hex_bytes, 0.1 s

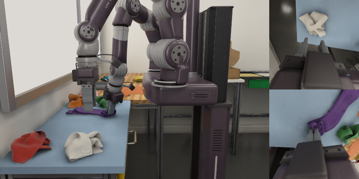R -122 309 1047, -23 93 30, -58 -38 72, 6. L -143 184 693, 0 100 0, 0 0 100, 42. Base. Camera 1136, 0 19 98, 100 1 0

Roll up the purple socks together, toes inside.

8057F87E98417F67F5F2D8008008008008008008C5800800800
